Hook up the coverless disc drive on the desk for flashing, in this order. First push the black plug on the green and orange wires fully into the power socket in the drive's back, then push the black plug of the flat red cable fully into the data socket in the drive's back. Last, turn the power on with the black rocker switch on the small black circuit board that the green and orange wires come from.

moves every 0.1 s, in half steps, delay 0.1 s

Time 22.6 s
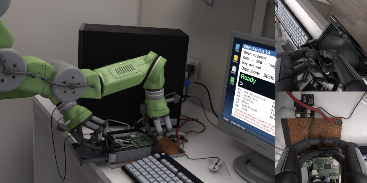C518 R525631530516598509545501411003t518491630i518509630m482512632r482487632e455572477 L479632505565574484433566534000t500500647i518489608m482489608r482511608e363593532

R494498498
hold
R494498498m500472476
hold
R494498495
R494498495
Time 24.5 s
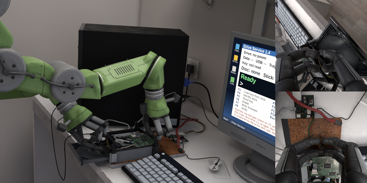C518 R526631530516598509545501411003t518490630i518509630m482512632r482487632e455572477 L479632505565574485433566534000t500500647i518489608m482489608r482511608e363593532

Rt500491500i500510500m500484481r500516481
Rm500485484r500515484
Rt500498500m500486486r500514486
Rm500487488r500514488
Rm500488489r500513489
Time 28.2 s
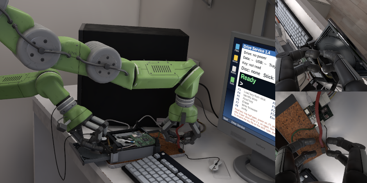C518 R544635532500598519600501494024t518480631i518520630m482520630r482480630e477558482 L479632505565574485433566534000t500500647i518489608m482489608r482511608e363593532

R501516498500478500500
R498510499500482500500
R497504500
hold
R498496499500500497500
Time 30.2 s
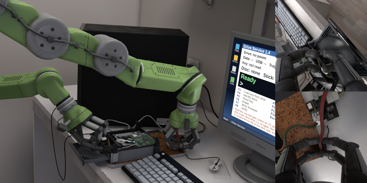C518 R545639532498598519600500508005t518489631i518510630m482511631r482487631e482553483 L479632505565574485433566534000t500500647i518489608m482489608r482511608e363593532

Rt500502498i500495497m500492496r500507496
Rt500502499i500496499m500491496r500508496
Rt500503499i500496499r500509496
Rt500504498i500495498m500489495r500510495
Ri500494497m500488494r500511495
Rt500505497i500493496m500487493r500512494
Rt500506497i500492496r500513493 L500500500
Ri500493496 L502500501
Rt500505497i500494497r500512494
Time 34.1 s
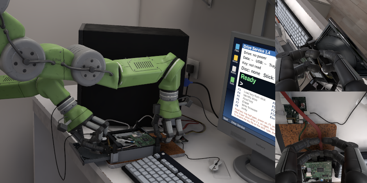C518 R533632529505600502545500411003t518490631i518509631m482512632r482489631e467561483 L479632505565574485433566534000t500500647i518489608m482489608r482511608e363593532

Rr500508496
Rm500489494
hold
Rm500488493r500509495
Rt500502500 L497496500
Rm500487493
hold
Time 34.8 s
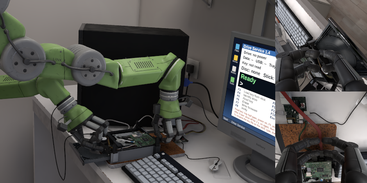C518 R533632529505600502546500411002t518491631i518509631m482512632r482489631e467561483 L479631505565574484433566534000t500500647i518489608m482489608r482511608e363593532

Rm500486492r500510494 L498500499
hold
R496498499499500502500t501501499m500485491
R493498500498502503500r500511494
R493498500498502503500t500500499
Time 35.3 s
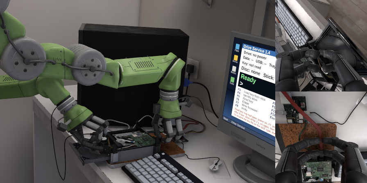C518 R532632529504600502546500411002t519491631i518509631m482512632r482489632e467561483 L479631505565574485433566534000t500500647i518489608m482489608r482511608e363593532

Rm500484490r500512493
hold
Rm500484489
Rm500483489
Rr500513492
R497498498500498500500m500482488 L502498501
R494498498
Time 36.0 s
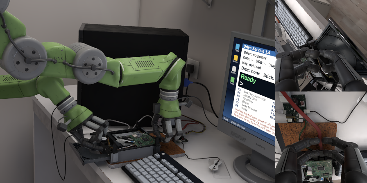C518 R532632529503600501545500411003t519490631i518509631m482512632r482489631e468560483 L479631505565574485433566534000t500500647i518489608m482489608r482511608e363593532

R494500498499498502500r500514492 L503500502
R494500498m500481487r500514491 L502500501
R495500496r500515491
hold
Rt500502499m500480486r500515490
Rr500516490
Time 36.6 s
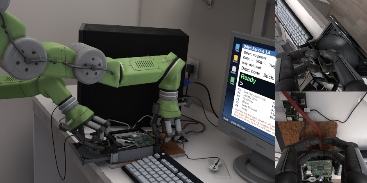C518 R531632528502600500546500411003t519490631i518509631m482512632r482488632e468560483 L480632505565574484433566534000t500500647i518489608m482489608r482511608e364593532

R497502498
R497502498502500497500m500480485
R495498496506500489500m500479485r500517489
R492496497508500483500
R492494497508500483500t499501500m500479484
R492494497507500488500r500518489
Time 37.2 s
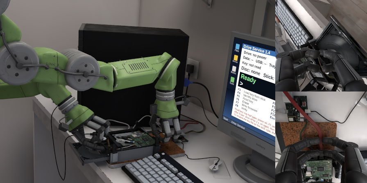C518 R531632528510599505546499411002t519491630i518509631m482512632r482488631e463564481 L480632505565574484433566534000t500500647i518489608m482489608r482511608e364593532

Rm500478483r500518488
R498498499
R498500499501500498500r500519488
Rt501501499m500477482r500519487
R498498499
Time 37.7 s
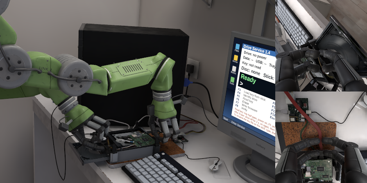C518 R531631528514599507546500411003t518491631i518509631m482512632r482488631e459567478 L480632505565574484433566534000t500499647i518489608m482489608r482511608e364593532

Rr500520487 Lt500501500
hold
Rm500476481r500520486
R496498499500500497500r500521486
R492496497501500496500
Rm500475480r500521485
R494500495 Lt500499500
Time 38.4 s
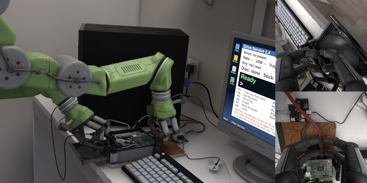C518 R530631528516598507546499411003t519491631i518509631m482512632r482488632e458568478 L480632505565574484433566534000t500500647i518489608m482489608r482511608e364593532

R492500497r500522485
R491500496t499501499m500475479r500522484
R491500496
Rm500474479r500523484
Rm500474478
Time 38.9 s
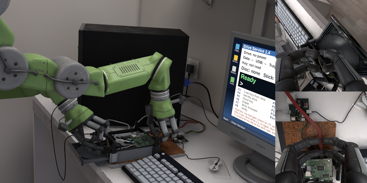C518 R530631528516598508546500411003t518491631i518509631m482512632r482488631e457569477 L480632505565574484433566534000t501500647i518489608m482489608r482511608e364593532

Rr500523483
hold
Rm500473477 Lt499499499
R497500498t501501500r500524482
R498500499
R500500500
R503500500t500502499r500525481
R503500500
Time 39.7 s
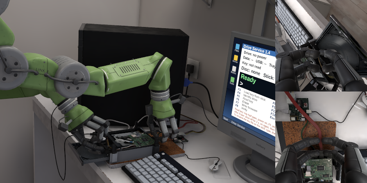C518 R530631528516598508546500411003t519490631i518509631m482512632r482488631e458568477 L480631505565574484433566534000t500501647i518489608m482489608r482511608e364593532

hold
R500500500
Rr500526480
Rt500497499i500504500m500476478r500523481
Rt500491499i500509500m500482480r500517483
Rt500488500i500510500m500485482r500514484 Lt500501501
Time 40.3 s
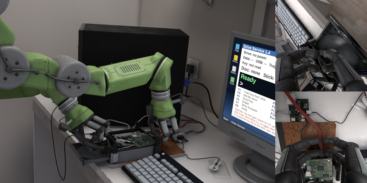C518 R530631528516598508546499411006t519489630i518511631m482512631r482488631e458568477 L480631505565574485433566534000t500500646i518489608m482489608r482511608e364593532

Rt500490500m500486484r500513485 Lt500502501
Rt500495500m500487486r500512487
Rt500500501m500488488r500511489 Lt501500500
Rt500502501m500490490r500510492
Rt500502500m500491491r500510493
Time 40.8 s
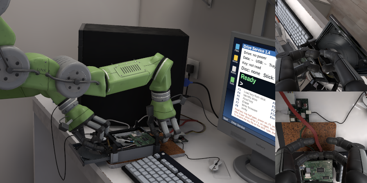C518 R531631528516598508546500411025t519478631i518520631m482512626r482487625e458568477 L480631505565574485433566534000t500501647i518489608m482489608r482511608e364593532

Rm500492493r500509495 L496498499
Rm500493495r500508496 L486494495499498502500
R500494500m500494496r500507497 L476488492498496503500t499500500
R502494501m500495497r500505498 L468476499497494508500
R502494501m500497499r500504499 L466466509497492508500
R500496500m500504504r500497503 L463458520494490508500
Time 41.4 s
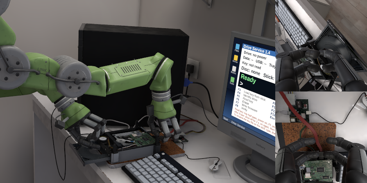C518 R531631528516598508546499411024t519480630i518520631m482510624r482489625e458568478 L476629505564576485430565531000t500500647i518489608m482489608r482511608e362592532

R502494501m500510507r500491506 L463456530493490510500
R503486502m500510506r500491505 L463454540494490511500
R503480502 L460454547494488511500
R502472501r500497501 L458456553493488512500
R502468501501500498500 L456458557493488512500
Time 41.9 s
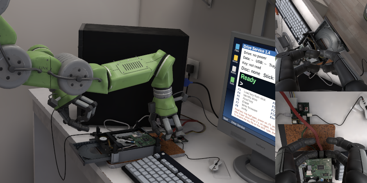C518 R532628529516598508546499411024t519480630i518520631m482519630r482482630e460566478 L466618513559580486423560520000t500500647i518489608m482489608r482511608e356589533

R502466504504500491500 L454462558493486512500
R503468510510500483500 L454466558493486512500
R506470522513500475500 L454468558493488512500
R510474530514500471500 L454470558493488512500
R514482538515500469500 L455476554494488511500
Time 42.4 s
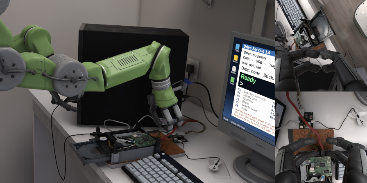C518 R534620531527595514546500411024t519480630i518520631m482520631r482481630e456568477 L454608529552585487415553507000t500500647i518489608m482489608r482511608e351585530

R516488542518500469500e472534494 L459480549494490511500
R516492542517500468500e475536497 L462482544494490511500
R515494541515500469500e484520498 L464486538496492509500e510500490
R513494537515500474500 L470490530498494509500
R510496530512500477500 L479492522498496506500
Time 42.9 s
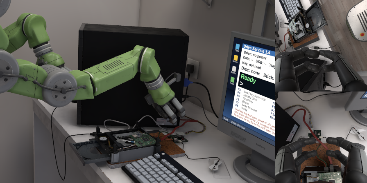C518 R539617543551582526546500411024t519480630i518520631m482520631r482481630e449575476 L443603541545588486411545497000t500500647i518489608m482489608r482511608e351583526

R505498516508500486500 L487496510
hold
hold
hold
hold
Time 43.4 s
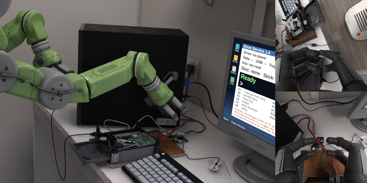C518 R541616547559574531546500411024t519480630i518520631m482520631r482481630e447577475 L441602544543589486410543495000t500500647i518489608m482489608r482511608e351582525

Rt500501501r500500501
Rt500512504i500497505m500499507r500501508
Rt500528510i500494517m500494517r500506517
Rt500543506i500495522m500495522r500505522
Rt500550492i500489516m500488515r500511515
Rt500533490i500491507m500491507r500509506
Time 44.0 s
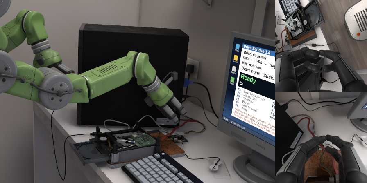C518 R541616547559574531546500411000t519513643i518522652m482519652r482482652e447577475 L441602544543589486410543495000t500500647i518489608m482489608r482511608e351582525

Rt500525485i500486501m500493501r500507501
Rt499516488i500482499m500496500
Rt497507494i500478495m500495495r500504496
Rt491494500i500473483m500492483r500507484
Rt486482502i500478463m500499466r500502465
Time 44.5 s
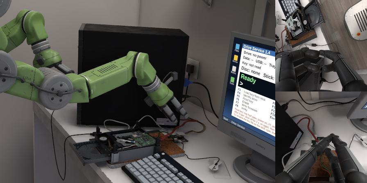C518 R541616547559574531546500411000t517522644i518530657m482506652r482493653e447577475 L441602544543589486410543495000t500500647i518489608m482489608r482511608e351582525

Rt486478502i500486455m500502460r500499459
Rt492485501i500492464m500505472r500496471
Rt495491500i500502484m500504485r500496485
Ri500501495m500503495r500499494
Rt499499500m500502497r500498497
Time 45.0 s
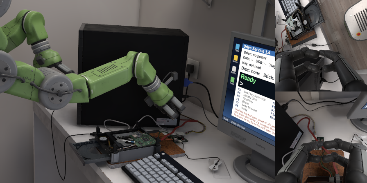C518 R541616547559574531546500411000t501499646i518513611m482510610r482490610e447577475 L441602544543589486410543495000t500500647i518489608m482489608r482511608e351582525

R500502500t500500501
R507512508t500501501
R514522515t500499501
R522534521499502502500t500501500i500499499
R525546523
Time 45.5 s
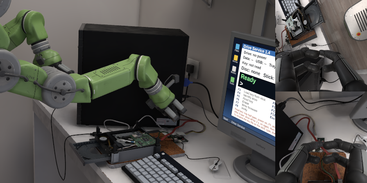C518 R543620549559575530546500411000t500499647i518512609m482511609r482489608e449576477 L441602544543589486410543495000t500500647i518489608m482489608r482511608e351582525

R525552523499502502500
R521552518499502502500
R514542511500502503500
R508534506500502503500
R503518502
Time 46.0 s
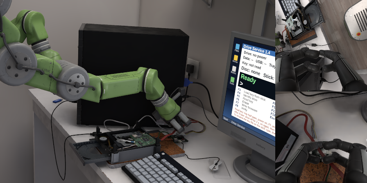C518 R549633554558577528544500410000t500500647i518511608m482511608r482489608e456573484 L441602544543589486410543495000t500500647i518489608m482489608r482511608e351582525

hold
hold
hold
R500504497
R500508497
R500510497
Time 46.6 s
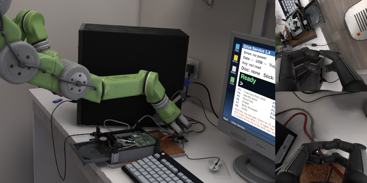C518 R549635554557577528544500410000t500500647i518511608m482511608r482489608e457572485 L441602544543589486410543495000t500500647i518489608m482489608r482511608e351582525

R498508499
R498508499
R498510499
hold
R498508496t499499501
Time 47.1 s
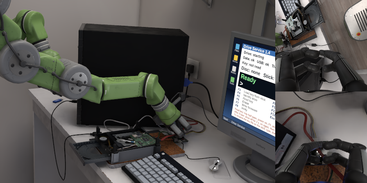C518 R549636555558577528544500410000t501501646i518511608m482511608r482489608e458572485 L440602544543589486410543495000t500500647i518489608m482489608r482511608e351582525

R498508496
hold
Rt499498501
R498510496
Rt499497501
hold
R498506496
R496486495500500497500
R493460490503500492500t499497501
R490434480506498489500t500499500
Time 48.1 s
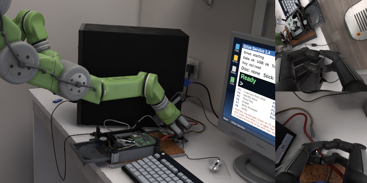C518 R549635554559576528544500410000t500499647i518511608m482511608r482489608e457573485 L441602544543589486410543495000t500500647i518489608m482489608r482511608e351583525

R484424468507498488500t500501499e461530459 Le500498500
R478426456507498488500e456534452
R475434447507498488500e474518471 Le503506502
R478448446506498489500e459522452
R480464453504498491500
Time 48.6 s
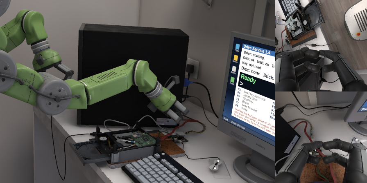C518 R544616544566567534545500411000t500500647i518511608m482511608r482489608e446580474 L440602544543589486410543495000t500500647i518489608m482489608r482511608e351583525

R487482470502498494500
hold
R500498497
hold
hold
